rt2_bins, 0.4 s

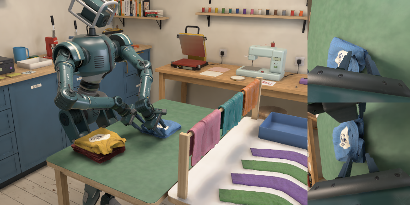R 381 -24 831, 38 57 -73, 13 -81 -57, 40. L 513 -12 830, 21 57 -79, 8 -82 -57, 42. Base. Camera 1330 -1342 1534, -52 79 -33, 84 55 0

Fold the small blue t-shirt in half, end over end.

0 129 127 128 123 128 127 151 128 126 127 121 129 128 152 128 128 128
